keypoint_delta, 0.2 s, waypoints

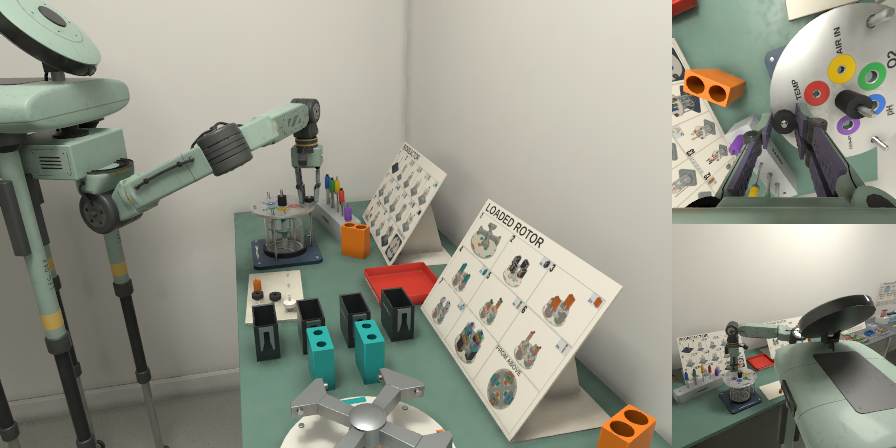R -91 450 1387, 0 100 0, -99 0 12, 28. Base. Camera 624, -1 36 93, 100 3 0

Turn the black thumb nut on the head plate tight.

R499500501509500499492500501 B500500500
